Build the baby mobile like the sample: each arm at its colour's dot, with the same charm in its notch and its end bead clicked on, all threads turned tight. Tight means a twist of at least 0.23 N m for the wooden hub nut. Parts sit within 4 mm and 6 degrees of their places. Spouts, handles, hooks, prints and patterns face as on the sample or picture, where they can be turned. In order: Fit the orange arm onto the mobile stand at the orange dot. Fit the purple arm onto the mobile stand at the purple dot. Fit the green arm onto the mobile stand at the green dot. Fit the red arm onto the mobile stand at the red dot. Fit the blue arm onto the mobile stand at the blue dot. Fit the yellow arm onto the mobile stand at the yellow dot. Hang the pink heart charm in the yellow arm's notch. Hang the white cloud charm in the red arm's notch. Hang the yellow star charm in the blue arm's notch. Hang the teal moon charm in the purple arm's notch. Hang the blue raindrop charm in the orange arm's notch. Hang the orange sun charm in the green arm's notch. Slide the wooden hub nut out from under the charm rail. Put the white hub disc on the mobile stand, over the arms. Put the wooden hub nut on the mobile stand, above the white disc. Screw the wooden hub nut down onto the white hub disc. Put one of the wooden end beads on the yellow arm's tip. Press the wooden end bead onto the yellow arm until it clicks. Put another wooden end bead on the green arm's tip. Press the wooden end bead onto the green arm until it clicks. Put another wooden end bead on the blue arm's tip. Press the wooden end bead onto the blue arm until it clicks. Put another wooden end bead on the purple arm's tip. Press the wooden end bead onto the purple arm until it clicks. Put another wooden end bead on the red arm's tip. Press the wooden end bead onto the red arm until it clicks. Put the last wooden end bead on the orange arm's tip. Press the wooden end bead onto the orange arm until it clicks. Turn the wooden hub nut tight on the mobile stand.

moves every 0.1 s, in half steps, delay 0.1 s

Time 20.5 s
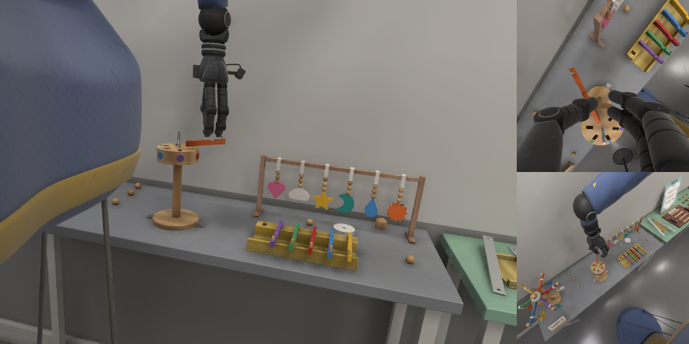C515 R474541491501600493517493402016t500480676i515518678m485519678e549405437

R569558446504596500500e594564454
R569558446504596500500e593566448
R569560444502598498500e589568445
R569560444502598498500e581566443
R569560444502596498500e575564440
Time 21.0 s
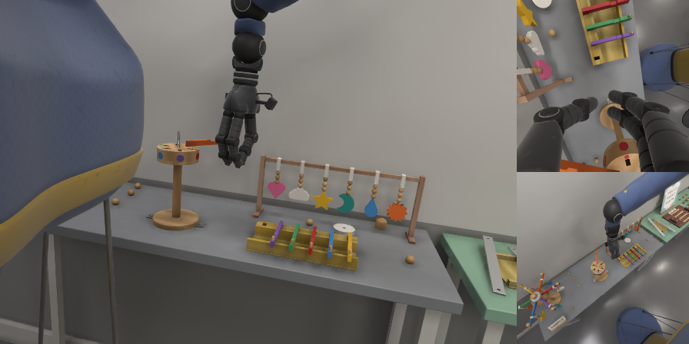C515 R493558477497600497434496425016t500480676i515518678m485519678e573421423

R569562444502596496500e569562440
R569560444502596496500e563560439
R567558450500592496500e555556443
R560554453500584496500e547552448
R548548460500568496500e533544461
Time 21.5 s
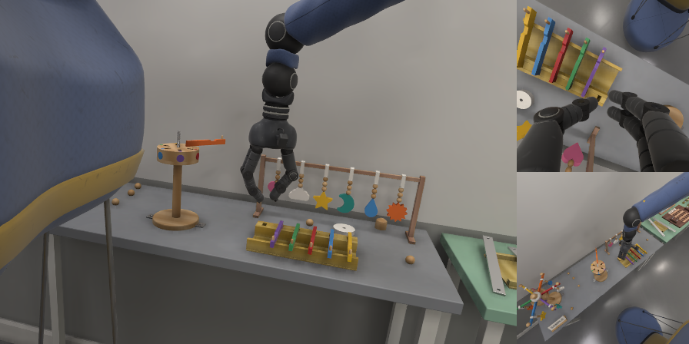C515 R512574464499600500400499499016t500480676i515518678m485519678e588435408

R533538471500548498500
R517530483500530498500
R507522493
R500512498
R498506498500500500500
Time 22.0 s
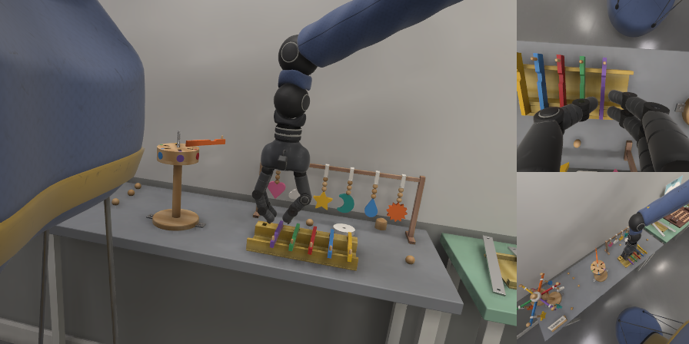C515 R517582460500600500403500524016t500480676i515518678m485519678e592441404

hold
R498498498
hold
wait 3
R498500500
R498504500
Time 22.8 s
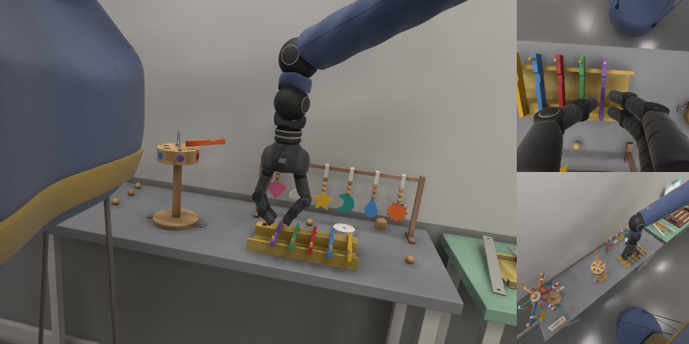C515 R517583460500600500403500524016t500480676i515518678m485519678e592441404

R496510498
R496516498
R496522498
R498524498t500504500i500496500m500496500
R498520498502498504500i500495500
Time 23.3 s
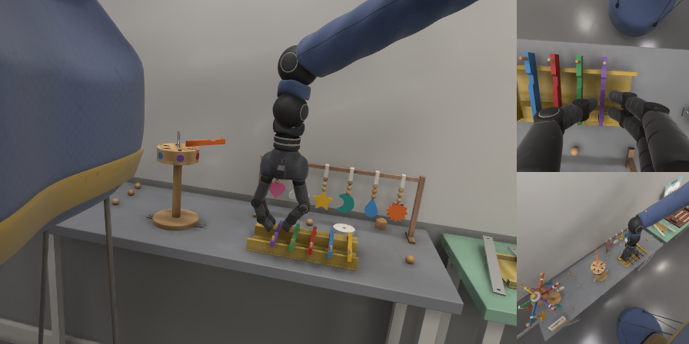C515 R517587459500600500403500524015t500480676i515518678m485519678e591444405

R500514500501498506500t500504500i500495500m500495500
R502508498501500508500t500504500i500495500m500495500e514506479
R500502498503500508500t500504500i500495500m500495500e516508473
R500498498503500506500t500499500i500499500m500499500
R500498496502500504500t500510495i500492496m500492496
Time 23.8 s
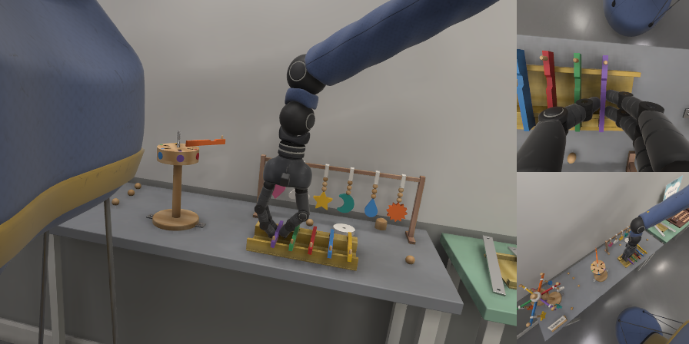C515 R517591459494600502403494523005t500485677i515512679m485513678e594448400

R500496500t500522489i500483492m500484492
Rt500530483i500477488m500478489
Ri500478489
hold
Rt500527485m500478489
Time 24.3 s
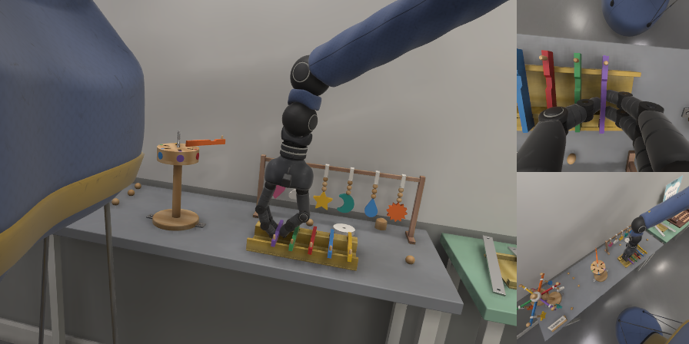C515 R518591460493600502403493523001t500487675i515511677m485512677e595448399

hold
R496496498
R496490498
R496482500
R494468499
R486454501500496500500e502474496
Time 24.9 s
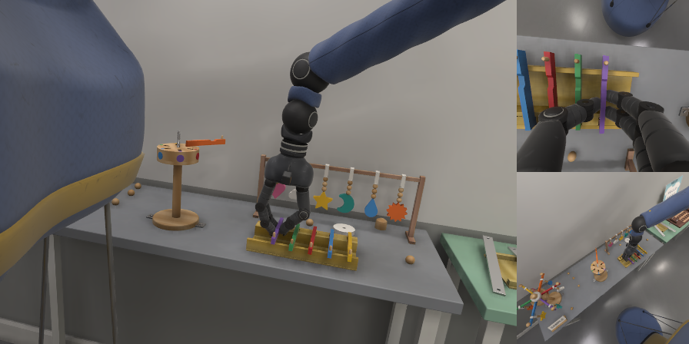C515 R517589459493600502403493523001t500487675i515511677m485512677e595447399

R468436503500490500500e491462511
R447424505500484500500e482456525
R429416508498480500500e475454534
R417410509498476500500e466450543
R413408509500472500500e456446548
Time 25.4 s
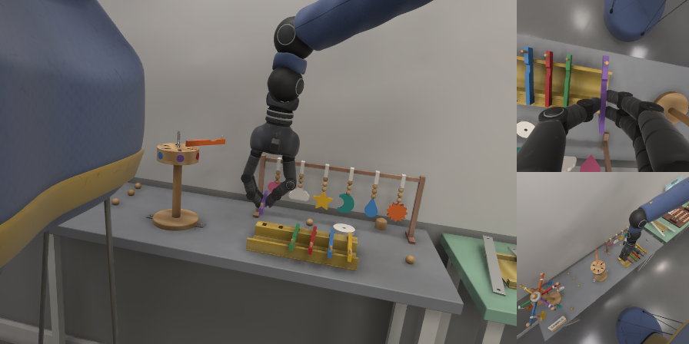C515 R503568461492600501401492508001t500487675i515511677m485511677e589434406

R409404510500472500500
R407408508498474500500
R405412510498474500500
R401422512500476500500e439448553
R397432509500480500500e431452556
